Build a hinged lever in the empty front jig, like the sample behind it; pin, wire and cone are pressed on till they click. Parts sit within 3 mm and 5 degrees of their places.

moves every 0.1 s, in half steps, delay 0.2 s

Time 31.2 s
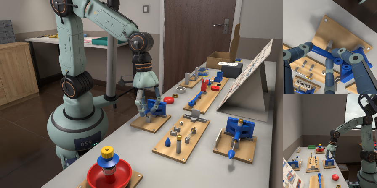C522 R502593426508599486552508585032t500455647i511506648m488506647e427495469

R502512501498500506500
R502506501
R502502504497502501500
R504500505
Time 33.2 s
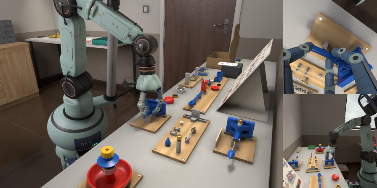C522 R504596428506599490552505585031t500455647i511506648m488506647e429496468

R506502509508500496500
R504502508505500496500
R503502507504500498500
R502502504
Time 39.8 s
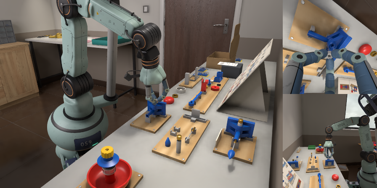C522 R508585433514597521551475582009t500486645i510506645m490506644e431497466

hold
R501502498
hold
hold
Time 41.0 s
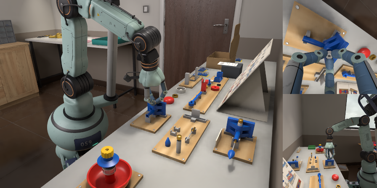C522 R508588435511597521552476582009t500486645i510506644m490505645e433497465

Ri491494494m509495494
hold
hold
Rt500505498i494497497m505497497
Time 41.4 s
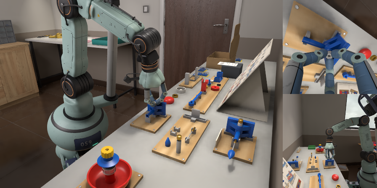C522 R508588435512597521552476582008t500486645i510505644m490505644e433497465

Rt500501500i499500500m501499500
Rt500498500i501501500m498501500
Rt500496500i503502500m497502500
Rt500494500i506504501m494504501
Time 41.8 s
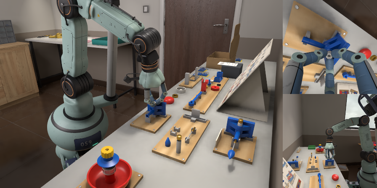C522 R508588435512597521552476582011t500485646i511506645m489506645e433497465

Rt500493501i508505502m492505502
Rt500496500i509506502m491506502
Rt500498500i509507502m491507502
R501496503t500499500i508507502m492507502
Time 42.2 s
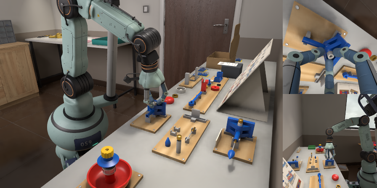C522 R508588434512597521552476582023t500478646i517507645m484508645e433497465

R500486500i507508503m493508503
R502476494499500502500m494508503
R503472481i503506502
R509474461496500502500i498499500m502499500
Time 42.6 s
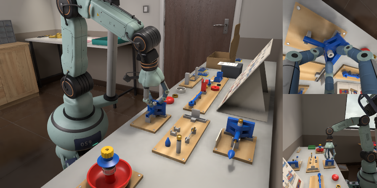C522 R508586434511597521552476582036t500477646i524514647m476514647e432497465

R517482434492500504500i496496499m505496499
R523488417488500507500i496496499
R526492409486500507500
R528494406486500507500
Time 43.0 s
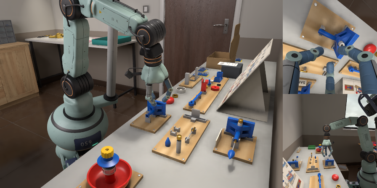C522 R511581421508598516552482583032t500477646i522513647m479513647e438499461

R528496406487500506500
R526500405487500506500
R525506407490500505500
R524510408492500504500
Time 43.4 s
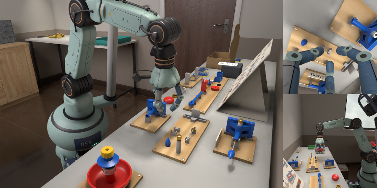C522 R518580398502600506553494585031t500477646i521512647m480512647e449507451

R522512416493500503500
R517512430494500501500
R513510447
R509508465497500501500
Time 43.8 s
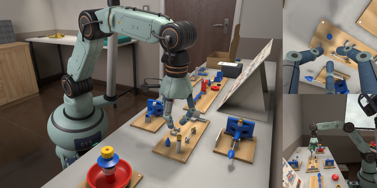C522 R522583382500600503553497585031t500477646i521512647m480512647e459517440

R505504484
R502500497
hold
hold
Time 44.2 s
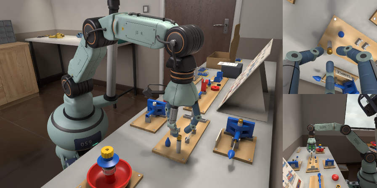C522 R523584378500600502553499585031t500477646i521512647m480512647e461521437

R503512499498502499500
R504524501
R504528501
R502522501
R500514500
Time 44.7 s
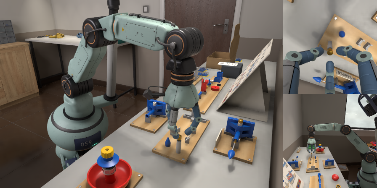C522 R523587378500600501553499585031t500477646i521512647m480512647e461521437

hold
hold
hold
Rt500504501i495497500m505497500
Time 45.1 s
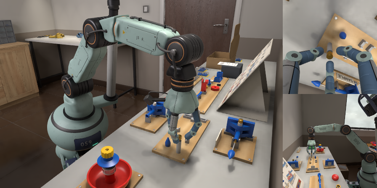C522 R524589378500600501553499585031t500477646i521512647m480512647e461521437

hold
Rt500505500i495497500
Rt500506500i495497500m505497500
Rt500506500i495497500m505497500
Rt500505500i495497500m505497500
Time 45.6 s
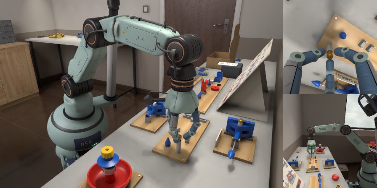C522 R524589378501600501553499585019t500482647i515509647m485509647e461521437

Rt500504499i497498499
Rt500507496i491495495m508495495
Rt500514492i482490488m518489488
Rt500521488i474485481m526485480
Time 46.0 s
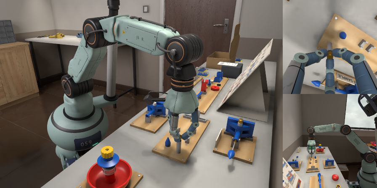C522 R524589378501600501553499585010t500487647i512507647m489507647e461521437

hold
hold
R500476500t500519489i476485482
R500452500
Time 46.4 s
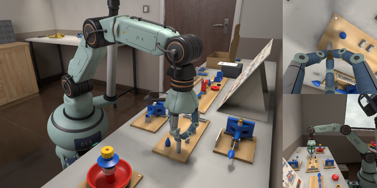C522 R524589378501600501553499585007t500489646i510506646m490506646e461521437

R498430506
R497422519
R489442553
R481468583
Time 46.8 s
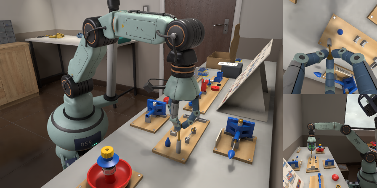C522 R523576379501600501553499585007t500489646i510506646m490506646e461520439

R479482598
R479486601
R480486599
R479484601
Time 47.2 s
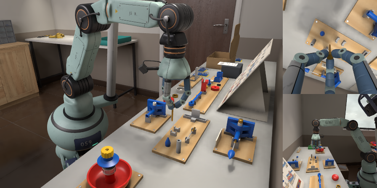C522 R519571399501600500553499585007t500489646i510506646m490506646e450507452

R479486601
R477488597
R477492590
R476496580
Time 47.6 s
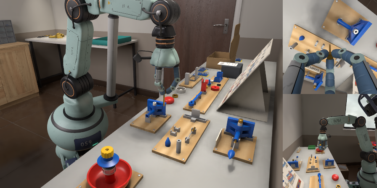C522 R514568420501600500553500585007t500489646i510506646m490506646e439499462

R479498561
R484500542
R492500523
hold
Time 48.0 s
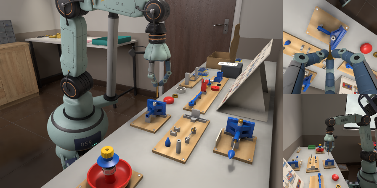C522 R509568434500600500553500585007t500489646i510506646m490506646e430496467

hold
hold
R498512499501498498500
R497524498
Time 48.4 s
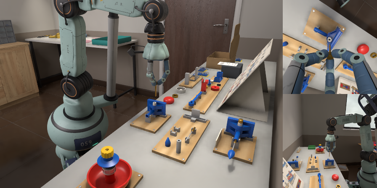C522 R509567435500600501553499585007t500489646i510506646m490506646e429496467

R494526498
R496524499
R497514501501500498500
hold
